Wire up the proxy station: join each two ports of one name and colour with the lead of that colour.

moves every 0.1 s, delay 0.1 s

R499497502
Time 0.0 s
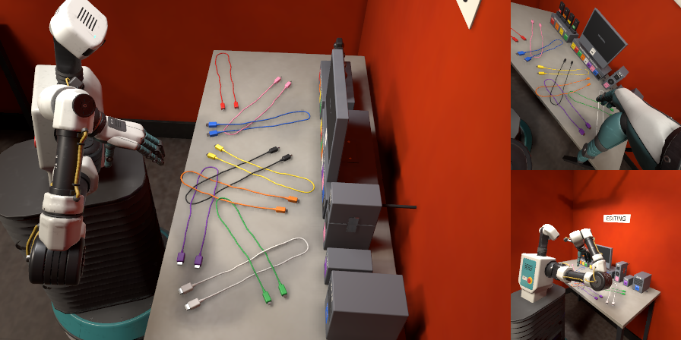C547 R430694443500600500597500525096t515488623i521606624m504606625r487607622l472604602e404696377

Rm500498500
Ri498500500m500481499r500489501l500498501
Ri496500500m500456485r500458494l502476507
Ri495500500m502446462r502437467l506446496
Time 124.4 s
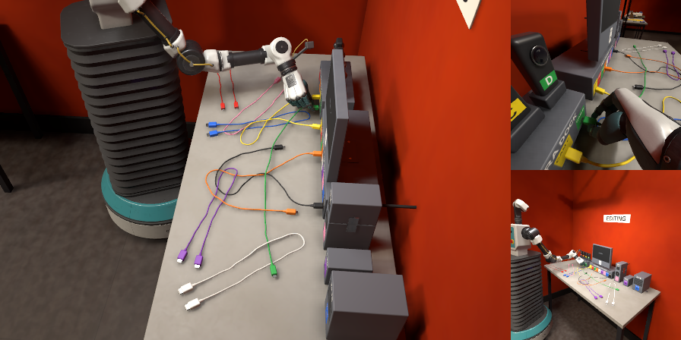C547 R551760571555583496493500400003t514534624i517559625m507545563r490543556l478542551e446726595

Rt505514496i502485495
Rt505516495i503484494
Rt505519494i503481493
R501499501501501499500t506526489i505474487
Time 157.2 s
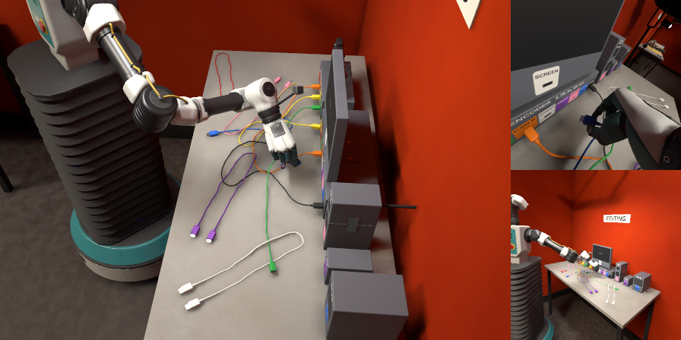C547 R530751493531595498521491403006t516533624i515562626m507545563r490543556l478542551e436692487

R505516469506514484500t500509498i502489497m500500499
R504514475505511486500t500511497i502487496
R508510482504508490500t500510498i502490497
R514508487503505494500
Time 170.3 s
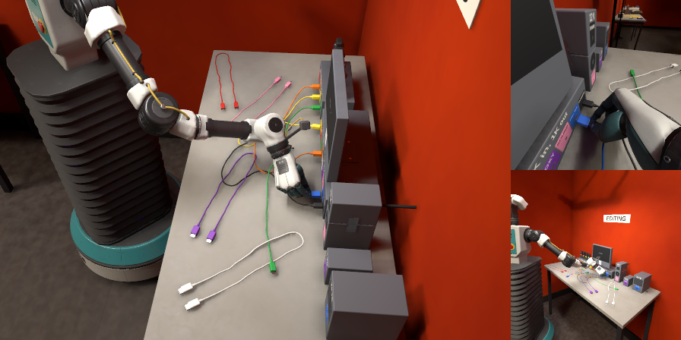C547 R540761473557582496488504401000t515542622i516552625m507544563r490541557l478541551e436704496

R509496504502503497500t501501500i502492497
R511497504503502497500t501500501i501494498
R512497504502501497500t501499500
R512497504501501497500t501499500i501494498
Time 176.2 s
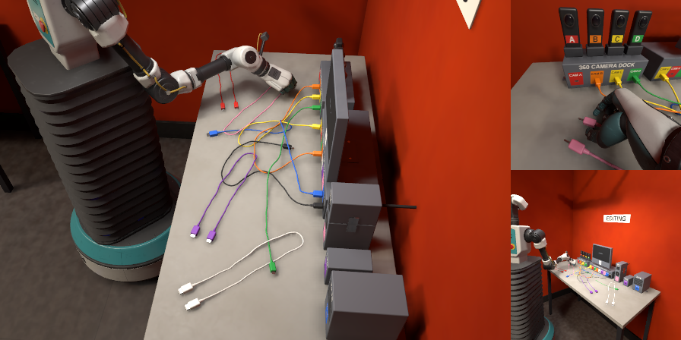C547 R532766609529583548586500449015t515526624i515568625m506543574r490540566l479539559e424731563

Rt499500500
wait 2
R499500502t499505500i499496500
Ri500496500
R499501502t499505500i500496500
Rt499505500i500496500
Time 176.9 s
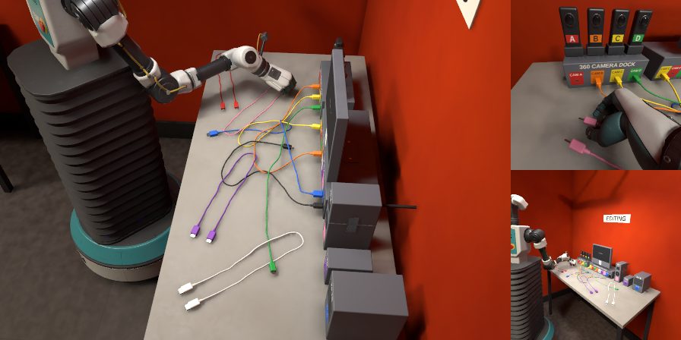C547 R531766610529583548586500449011t516528625i515566625m507543574r490540566l479539559e424731564

Rt499506499i500496500
Rt499506499i500495500
R499501500500500500500t499506499i501495500
R499499500t499500500i500499500
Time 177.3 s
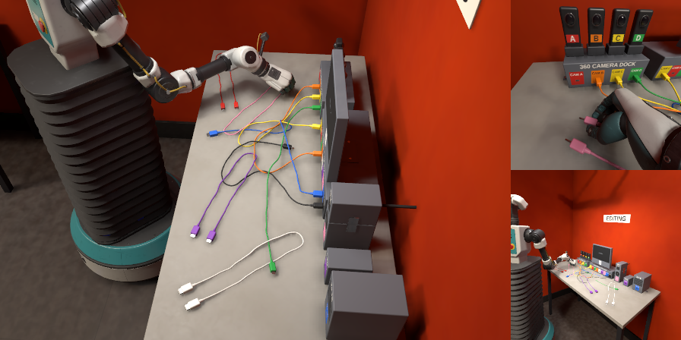C547 R532766610529583548586500449004t516533624i515561625m507543574r490540566l479539559e424731564

R499491499t500506498i501494498m500500499r500500499
R499482495500501500500t500512496i502488496m500500497r500500497l500500498
R499475481500503500500i502489496
R498476465500506500500t500506498i501494498m500500497r500500497l501500497
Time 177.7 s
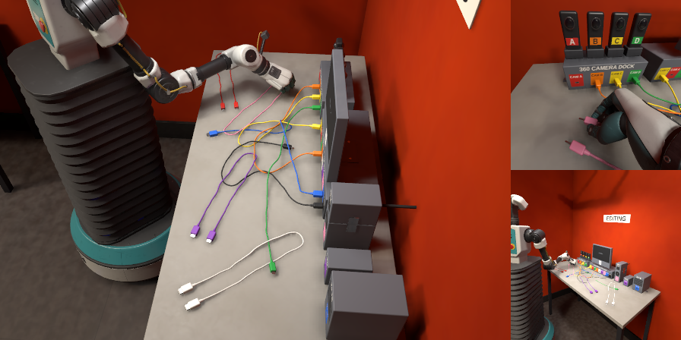C547 R532763609529583548586500448002t516534624i516560625m507543573r490540565l479539559e424731563

R498480451500509500500m500500497r500500497
R498485443500511500500m500500497r500500497l501501498
R498488440500513500500m500500497r500500497l500500498
R498489440500515500500t501507498m500500497r500500497l500500498
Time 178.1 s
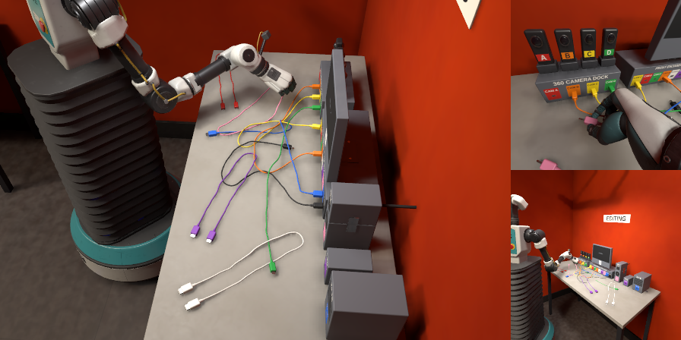C547 R531756591534583545579501439003t516534624i516560625m507544569r490540561l479539555e424733550

R498489440500517500500m500500497l500500498
R498489440499517500500i501493498m500500497r500501498l500501498
R498490440499518500500i501494498m500501498
R499492440499518500500m500501498l500501499
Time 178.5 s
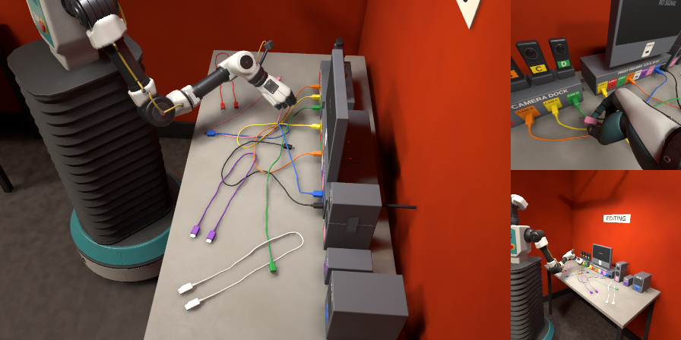C547 R531752566543583536564501423003t516534624i516560625m507544565r490540558l479540553e425731531

R499496441500518500500r499501499l500501499
R499500441500519500500
R498504440500519500500
R499507441499518500500
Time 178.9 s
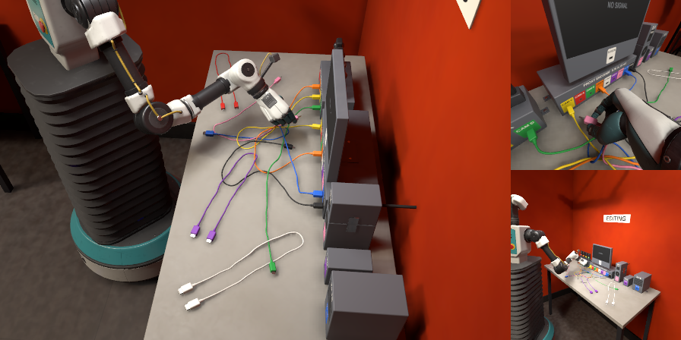C547 R531751541551583524542501409003t517534624i516560625m507545563r490542557l478541552e426723512

R499508441499518500500
R499508441500517500500
R499508441500516500500
R500508442499514500500
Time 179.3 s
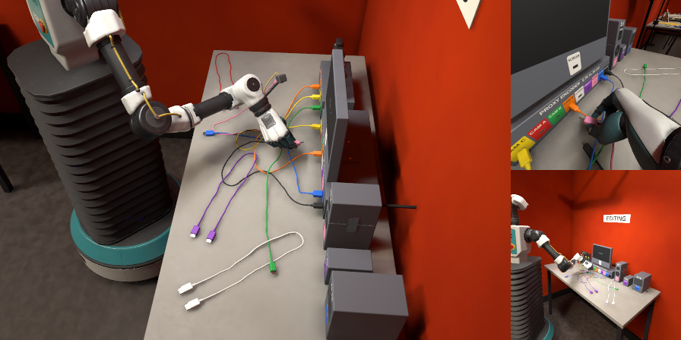C547 R531755516555583511518501402003t517534624i516560625m507545563r490542557l478541551e428713499

R502508446499512500500i501493498r500501500
R504507451500510500500i500494498
R510506462500508500500
R515504473500506500500i501494498
